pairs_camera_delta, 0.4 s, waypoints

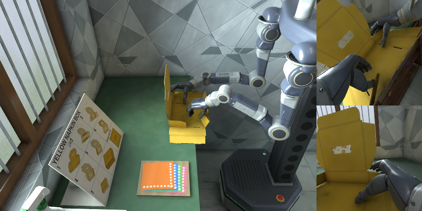R 104 -44 1493, -47 87 -18, -87 -48 -7, 96, tips 25 -12 123, 20 99 126, 4 107 125, -12 106 122, -26 95 106. L 208 48 1353, -6 74 67, 87 37 -33, 33, tips 15 -23 124, 21 -71 125, 4 -72 125, -12 -72 122, -28 -74 109. Base. Camera 1730, -6 -78 -62

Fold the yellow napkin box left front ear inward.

R: position x=+3 y=+10 z=+2 rotation rx=+0.7 ry=-0.8 rz=+0.2 thumb thumb_x=-13 thumb_y=-10 thumb_z=-5 index index_x=+1 index_y=+0 index_z=+0 middle middle_x=+0 middle_y=+0 middle_z=-1 ring ring_x=+0 ring_y=+0 ring_z=+0 little little_x=-1 little_y=-1 little_z=+0 | L: position x=+0 y=+1 z=+0 rotation rx=+0.0 ry=-0.7 rz=-0.3 grip=+1 thumb thumb_x=+0 thumb_y=+0 thumb_z=+0 index index_x=+0 index_y=+0 index_z=+0 middle middle_x=+0 middle_y=+0 middle_z=+0 ring ring_x=+0 ring_y=-1 ring_z=+0 little little_x=+0 little_y=+0 little_z=+0 | base forward=+0 left=+0 turn_left=+0.0
